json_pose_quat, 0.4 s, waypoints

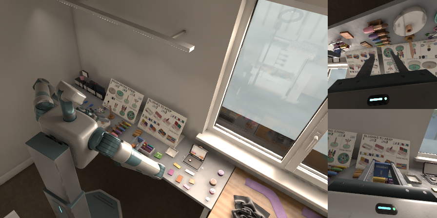R 528 -162 140, 100 -10 0, -10 -100 -1, 57. L 530 190 184, 68 -35 -64, 35 93 -14, 60. Base. Camera -530 -797 1560, 69 30 -65, 47 -88 9
{"right": {"position": [0.528, -0.162, 0.140], "rotation": [0.031, 0.707, -0.038, 0.705], "gripper": 0.057}, "left": {"position": [0.530, 0.190, 0.184], "rotation": [0.399, 0.136, 0.896, -0.137], "gripper": 0.060}, "base": [0.000, 0.000, 0.000]}

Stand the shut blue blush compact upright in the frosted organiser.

{"right": {"position": [0.528, -0.160, 0.124], "rotation": [0.031, 0.709, -0.031, 0.704], "gripper": 0.047}, "left": {"position": [0.529, 0.190, 0.184], "rotation": [0.399, 0.137, 0.896, -0.137]}}
